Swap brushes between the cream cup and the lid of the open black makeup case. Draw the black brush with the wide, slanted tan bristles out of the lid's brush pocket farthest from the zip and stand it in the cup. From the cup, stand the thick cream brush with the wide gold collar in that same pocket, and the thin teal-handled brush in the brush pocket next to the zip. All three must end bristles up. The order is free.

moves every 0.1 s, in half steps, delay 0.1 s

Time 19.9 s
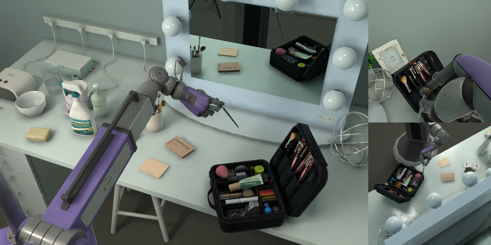C542 R519732533570561538550497414000t515540622i523557622m506554623r491531576l482532568e456710514

R590492434493522507500
R590494434495522507500
R591494436495524505500
R590494434495524505500
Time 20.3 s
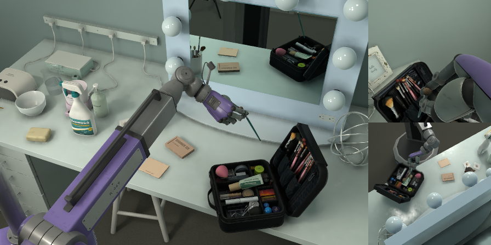C542 R538731519571566525537495407000t515540622i523557622m506554623r491531576l482532568e474707511

R591492436495522505500
R590492434495522505500
R589492436495522505500
R589494436495522505500
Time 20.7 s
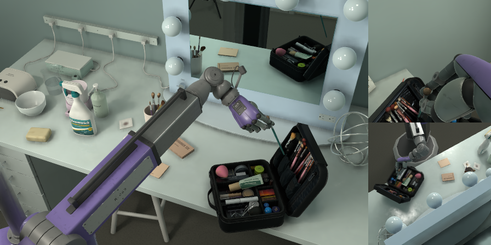C542 R558730506571569510521493403000t515540622i523557622m506554623r491531576l482532568e495705508

R586500443495518505500
R581508450496516503500
R571520462498512502500
R558528474
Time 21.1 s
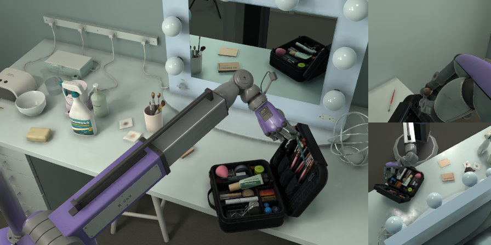C542 R575732494569572499509490401000t515540622i523557622m506554623r491531576l482532568e515705505

R542524485
R525516492
R511508494
hold
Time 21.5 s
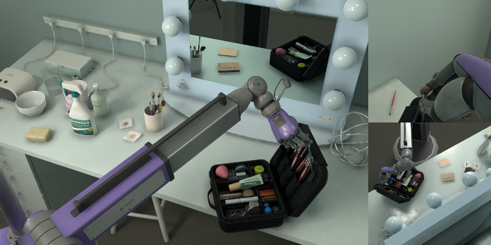C542 R583737492569572498507490401000t515540622i523557622m506554623r491531576l482532568e525709504

Rt500501500
hold
hold
hold
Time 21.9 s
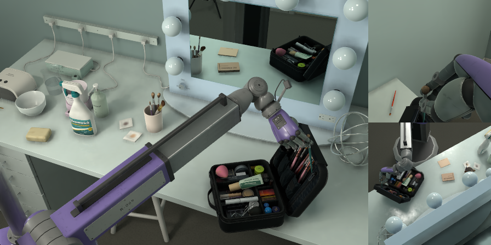C542 R584737492569572498508490401000t515540622i523557622m506554623r491531576l482532568e525709503

hold
R495496497
hold
hold
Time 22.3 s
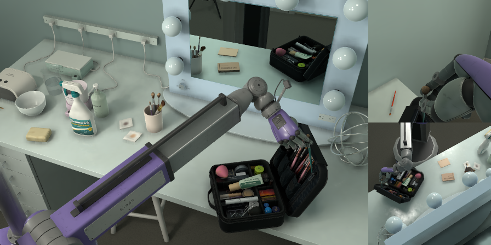C542 R583737492569572498508490401000t515540622i523557622m506554623r491531576l482532568e525709503

hold
hold
R504500497501500506500
R508502499502500512500
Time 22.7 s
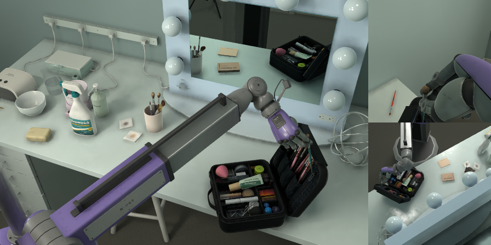C542 R583737492569572498508490401000t515540622i523557622m506554623r491531576l482532568e525709503

R514506500504500522500
R518510499505500530500
R520512499506500534500
R520510499506500534500
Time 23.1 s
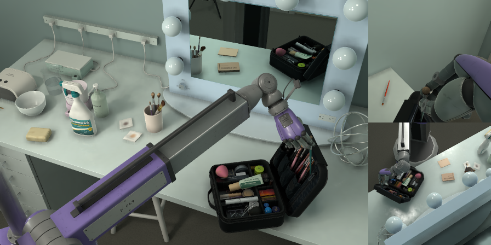C542 R586739492556583500509494401000t515540622i523557622m506554623r491531576l482532568e532706504

R516508499504498526500
R510504498503498518500
R503500495502500510500
hold
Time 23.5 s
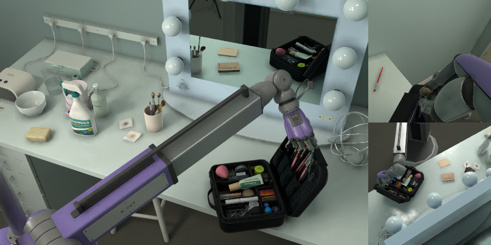C542 R589742493541591502510498401000t515540622i523557622m506554623r491531576l482532568e541702504

hold
hold
R496506499
R493514497
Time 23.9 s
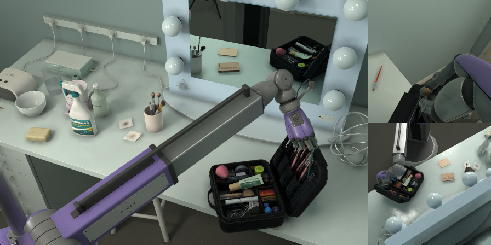C542 R589742492540592503510498400000t515540622i523557622m506554623r491531576l482532568e542702503

R491524495
R489532496500500502500
R487538496501500504500
R487542496499500504500
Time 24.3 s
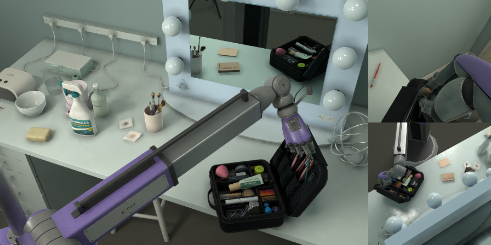C542 R587748492539592503510499400000t515540622i523557622m506554623r491531576l482532568e541706503

R489546496499500506500
R493546495499500508500
R495544495499500508500
R497542496499500508500
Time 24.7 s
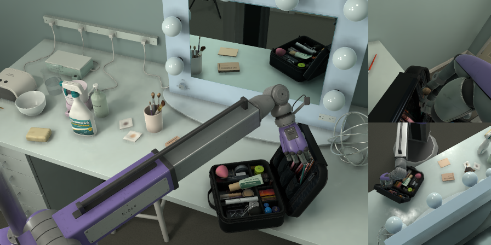C542 R585758492535594502510498401000t515540622i523557622m506554623r491531576l482532568e541714503

R500534498499500508500
R502528498
R499520496501500504500
R499512496
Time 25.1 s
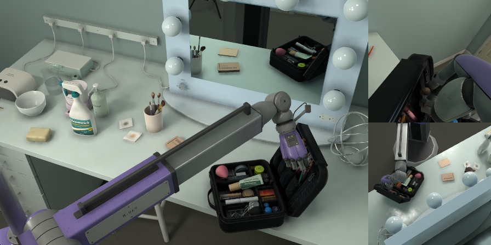C542 R585766492531595501510498401000t515540622i523557622m506554623r491531576l482532568e543721504

Rt500501500
Rt500499500i500501500
R498498498m500501500
Rt500499500i500501500m500502500
